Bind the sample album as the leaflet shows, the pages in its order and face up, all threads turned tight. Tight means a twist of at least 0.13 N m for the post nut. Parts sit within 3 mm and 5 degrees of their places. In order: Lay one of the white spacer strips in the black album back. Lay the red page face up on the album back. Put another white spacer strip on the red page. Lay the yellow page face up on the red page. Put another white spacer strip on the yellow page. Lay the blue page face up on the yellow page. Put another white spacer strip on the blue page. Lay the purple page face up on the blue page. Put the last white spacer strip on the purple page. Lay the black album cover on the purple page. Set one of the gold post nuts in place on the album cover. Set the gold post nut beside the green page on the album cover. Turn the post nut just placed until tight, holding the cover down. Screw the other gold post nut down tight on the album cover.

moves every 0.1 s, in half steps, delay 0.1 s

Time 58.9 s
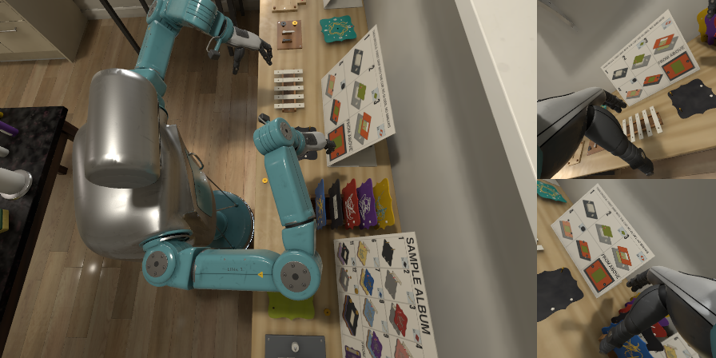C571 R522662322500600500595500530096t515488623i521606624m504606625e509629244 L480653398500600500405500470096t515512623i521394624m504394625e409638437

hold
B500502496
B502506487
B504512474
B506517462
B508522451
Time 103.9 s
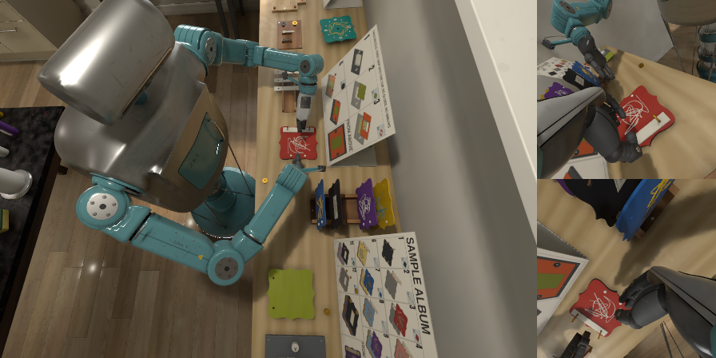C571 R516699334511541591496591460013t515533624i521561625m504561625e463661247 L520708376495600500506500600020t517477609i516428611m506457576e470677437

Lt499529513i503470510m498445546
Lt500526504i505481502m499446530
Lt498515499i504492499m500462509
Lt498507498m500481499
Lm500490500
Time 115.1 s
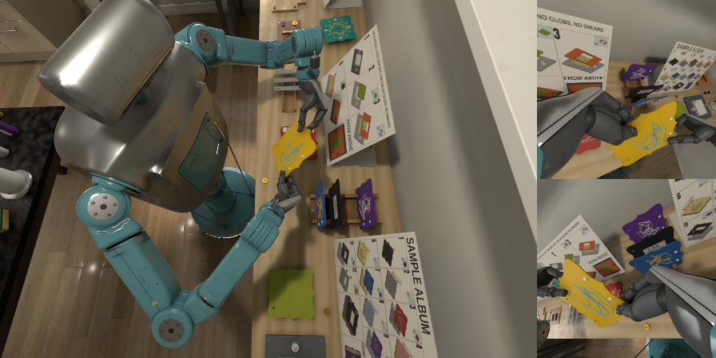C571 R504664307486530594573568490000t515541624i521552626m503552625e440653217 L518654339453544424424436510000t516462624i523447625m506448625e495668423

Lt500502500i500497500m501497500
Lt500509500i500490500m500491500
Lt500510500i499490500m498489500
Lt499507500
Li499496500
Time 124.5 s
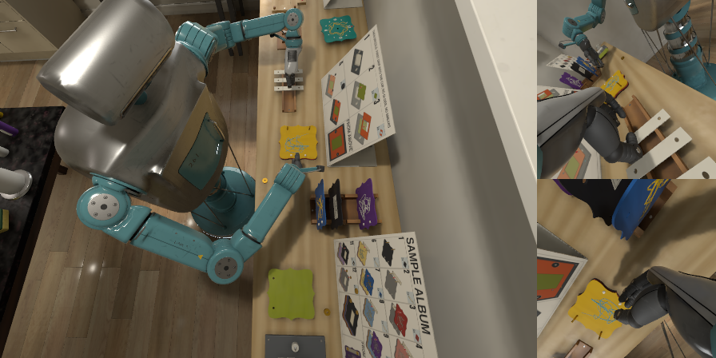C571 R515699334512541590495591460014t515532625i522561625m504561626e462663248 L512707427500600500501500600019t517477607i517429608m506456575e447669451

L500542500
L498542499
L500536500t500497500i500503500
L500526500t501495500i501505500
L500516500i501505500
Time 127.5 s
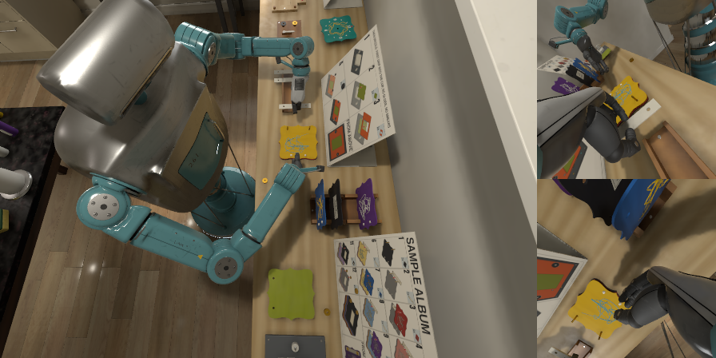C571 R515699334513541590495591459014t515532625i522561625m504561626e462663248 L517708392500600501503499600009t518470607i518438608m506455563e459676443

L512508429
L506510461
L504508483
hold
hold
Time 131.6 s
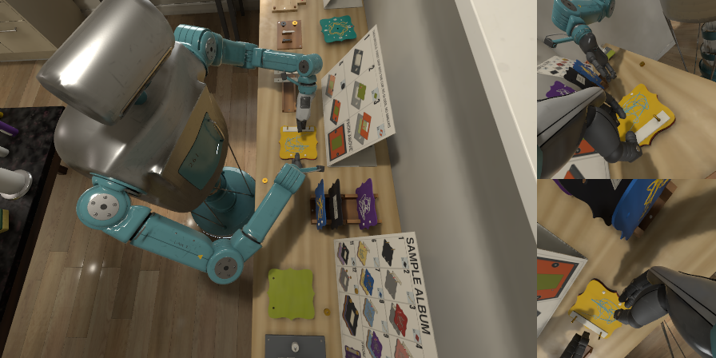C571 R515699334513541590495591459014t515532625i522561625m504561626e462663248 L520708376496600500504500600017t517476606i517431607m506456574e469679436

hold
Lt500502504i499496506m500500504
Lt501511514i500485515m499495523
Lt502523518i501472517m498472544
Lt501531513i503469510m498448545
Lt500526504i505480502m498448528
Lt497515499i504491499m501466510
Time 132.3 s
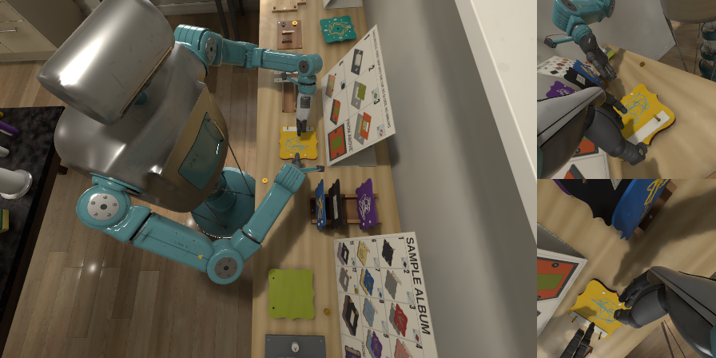C571 R515699334513541590495591459014t515532625i522561625m504561626e462663248 L520708376496600500504500600063t519497624i517403625m504434617e469679436

Lt497506498m500481500
hold
R497498501t500497500i500502500m500503500 L500498500t499497501i500503501m500501499
R490488501i500503500 L501484498t499492501i500508501m500510499
R481476500500498500500 L502466494500496500500t500486501i500511501m500512500
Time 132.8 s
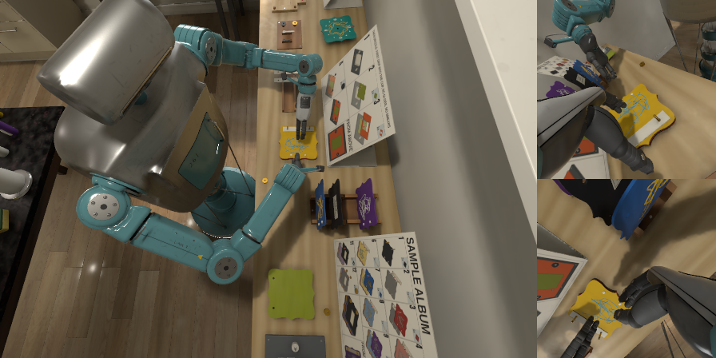C571 R515699334512541590495591460015t515532625i522562625m504562626e462663248 L520708376496600500504500600096t515511623i521394624m504395625e469679436

R465456495501498498500 L505444477498484503500t500487500i500513500m500512500e520500487
R455438485502496494500 L509426456496472507500t500489500i500512500m500512500
R453430465502488485500 L514414433494460510500t500488500i500512500m500512500
R458430443503480476500 L516412420492450512500t500486500i500512500m500512500
R466434419503474469500 L516414411490446512500t500488500i500512500m500512500
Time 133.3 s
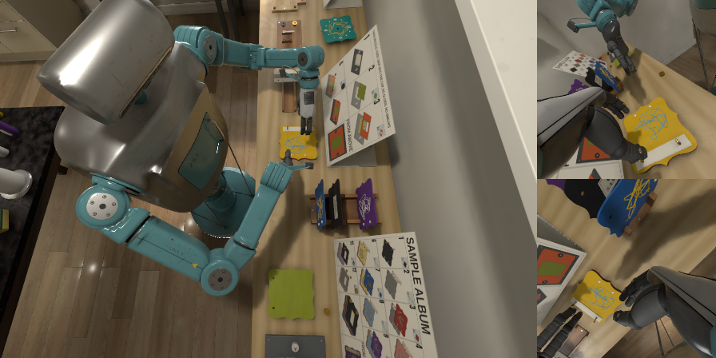C571 R506687331511539591502592460020t515529625i522564625m504564626e460659240 L522692367492600496485502599064t515493624i521414625m504415625e476678431

R472436406505470463500 L516416408490444512500t500490500i500512500m500512500e558502428
R475436401505468458500 L517430406489440514500t500491500i500512500m500512500e554502418
R476438400505468458500 L518444405487438513500t500491500i500512500m500511500e548502414
R475438401505468458500 L517464402487438513500t500490500i500505500m500505500e536504409
R475438401505468458500 L517476399489438514500t500497500i500505500m500504500e527504401
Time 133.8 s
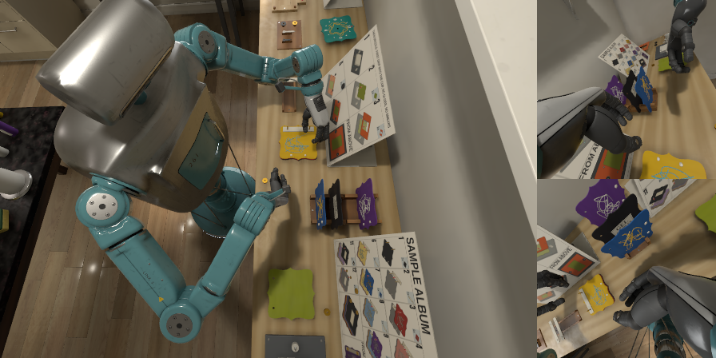C571 R498669307500534594542585469020t515529625i522564625m504564626e441652217 L527672342486597482437506577029t515477624i521432626m504433625e491678412

R476440407506470461500 L518484398489436514500t500496500
R478446415505472465500 L518488398489436514500t500498499i500503499
R484458435503478473500 L517490399489436514500t500493498i500505498m500503499e521478411
R491474459502486482500 L516492404490438512500t500499500i500501500m500501500e531462429
R497488479501492491500 L514502421492448509500i500499501m500499500e526464448
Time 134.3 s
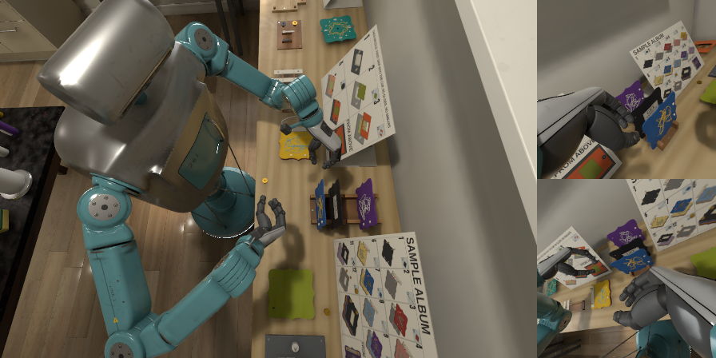C571 R492654284487532594573567487020t515529625i522564625m504564626e420645206 L531667315489593464405500530017t515470624i521438625m504437625e498677386

L510512443493462507500t500502501e515476462
R500500500 L506516468497478505500m500499500e505486484
L503516488e503494502
Le502500508
hold
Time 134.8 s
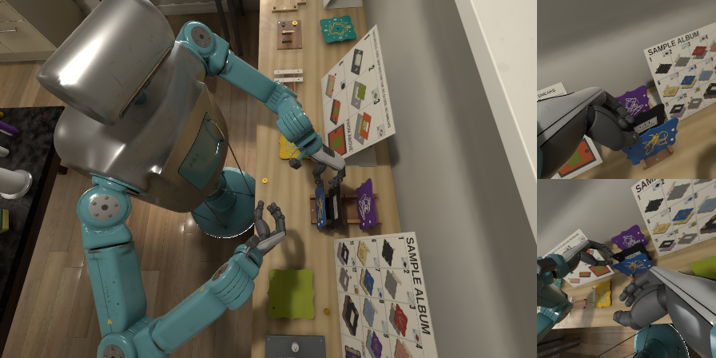C571 R491653281485533593576564490020t515529625i522564625m504564626e418644205 L534669301495591458400495501018t515470624i521437626m504437625e502670378

L500500500
hold
hold
L500510500e502500508
L501520498e502500515
L501532498e502502520
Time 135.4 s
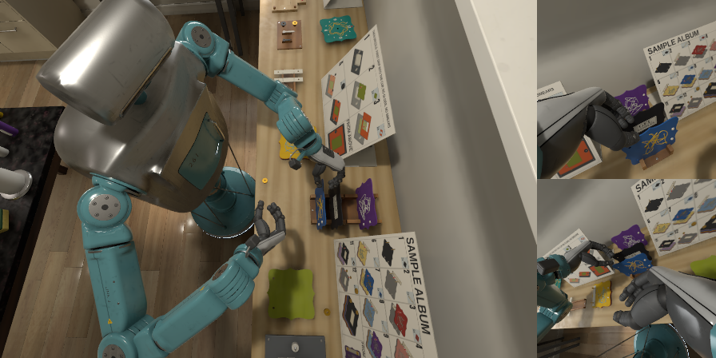C571 R492653281485533593576564490020t515529625i522564625m504564626e418644205 L534670301495591458400495501018t515470624i521437626m504437625e502670379

L500542496e495510518
R500500500 L500548493e489516514
L499546490t500497500i500503500m500503500e487518509
L499536490t500495500i500506500m500505500
L499528490t500495500
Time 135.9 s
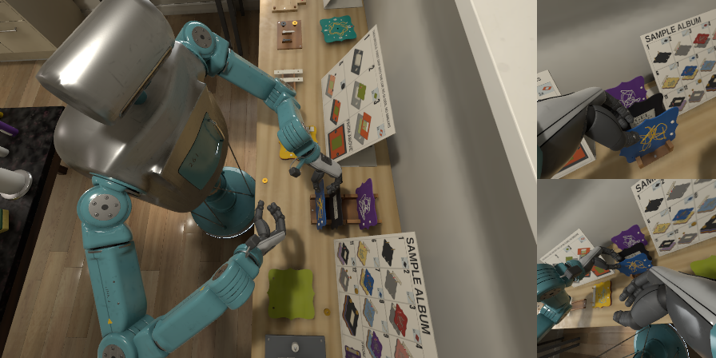C571 R492653281485533593576564490020t515529625i522564625m504564626e418644205 L534681300495591458400495501017t515470624i521438626m504437625e501673383

L500516493t500495500i500506500m500505500
L499510494t500496500i500506500m500505500
Lt500496500i500506500m500505500
Lt500496500i500505499m500505500
Lt500495500m500505500
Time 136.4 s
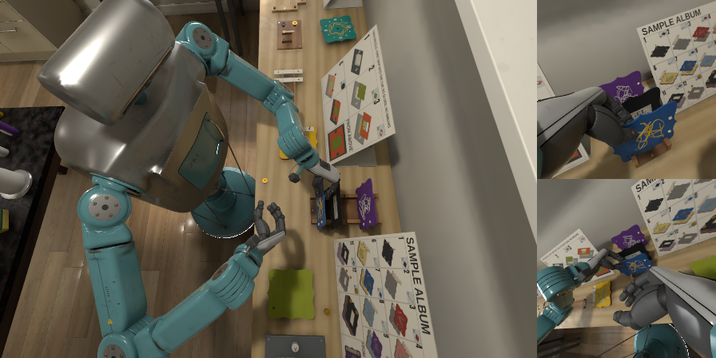C571 R492653281485533593576564490020t515529625i522564625m504564626e418644205 L534685298495591458400495501002t515463624i521446626m504445625e499675383

Lt500493498i499506498m500502499
Lt502479491i498515494m500505496
Lt504468482i498523488m501509493
Lt505466481i499525487m501511494
Lt505466481i500526486m501511494
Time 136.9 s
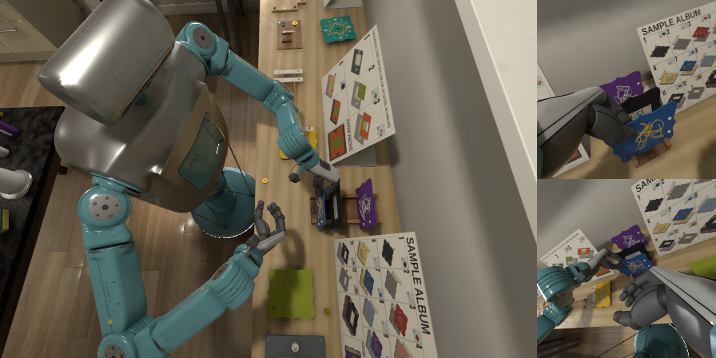C571 R492653281485533593576564490020t515529625i522564625m504564626e418644205 L534685298495591458400495501000t515460624i519449626m504448624e499675383

Lt505466482
Li498525487
hold
L500494500
L500484500
L502462501
L503440499e529462492
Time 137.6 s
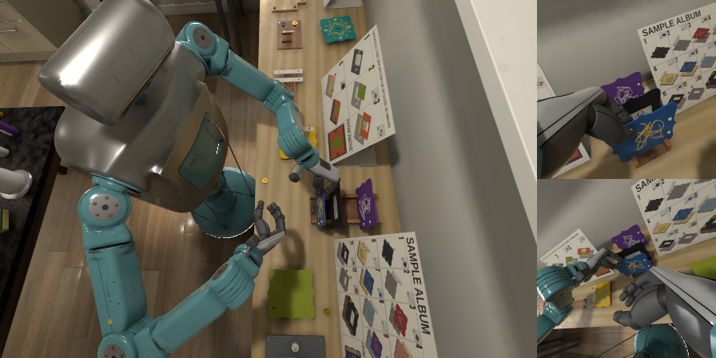C571 R492653281485533593576564490020t515529625i522564625m504564626e418644205 L534684298495591458400495501000t515460624i521449626m504448624e500674382

L501422506498500503500e539448499
L499414521494500510500e532454502
L488422545486498522500e516480515
L476442575478496534500e507498552
L470462599472496544500e503500599
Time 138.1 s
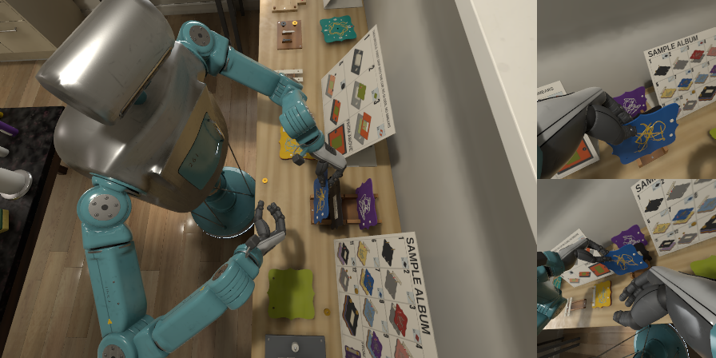C571 R492653281485533593576564490020t515529625i522564625m504564626e418644205 L533665302489588453401488501000t515460624i521449626m504448624e506665382

L463474614468494551500e496494640
R505502503 L459480616466494554500e480490658
R512504508 L458484613466494554500e455502645
R522508514 L466486594471496546500
R529512521 L473490568480498532500
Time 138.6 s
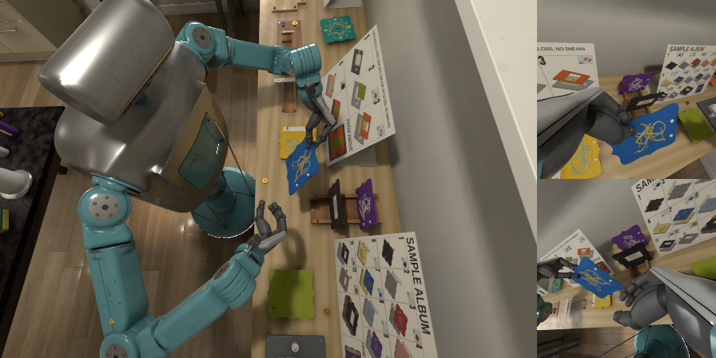C571 R493653282485533593576564490020t515529625i522564625m504564626e420645205 L522656329460559430415448505000t515460624i521449626m504448624e502665416

R537516524 L484496540487500520500
R542516524
R540516526 L500500504
R539514525 L502500501502500501500
R532512520
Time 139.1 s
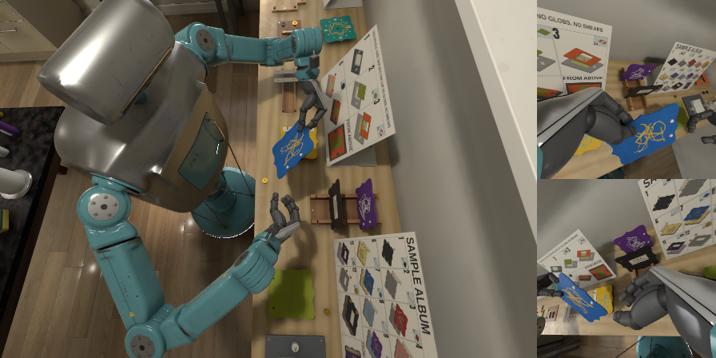C571 R502657288485532593576565490020t515529625i522564625m504564626e430649210 L518654339452544424424436511000t515460624i521449626m504448624e495667425

R524508515
R513504509
hold
Lm501510495
hold
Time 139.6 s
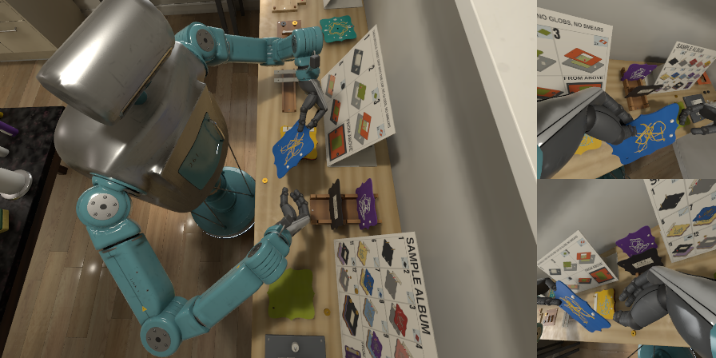C571 R508659292485533593576564490020t515529625i522564625m504564626e436650213 L518654339452544424424436510000t515460624i521449626m504448624e495667425

hold
hold
R494502510500502500500
R489504521500506500500
R482508536499508502500
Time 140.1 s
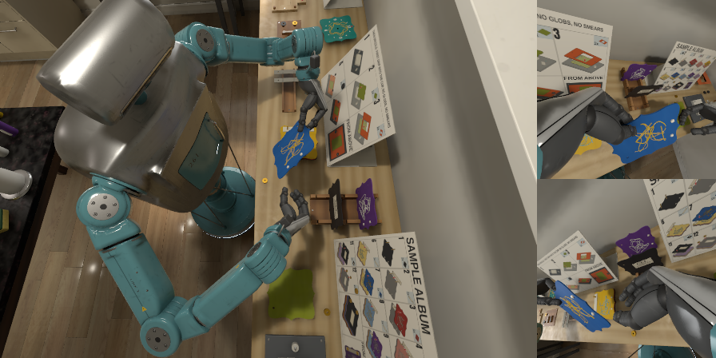C571 R507659292486533593576564489020t515529625i522564625m504564626e435651213 L518654339452544424424436510000t515460624i521449626m505448625e495667425

R477510547498510503500
R479512551499508502500
R486512548499506502500t500504500i500498500m500497500
R492512538t500506500i500495500m500494500
R496510528500500500500t500506500
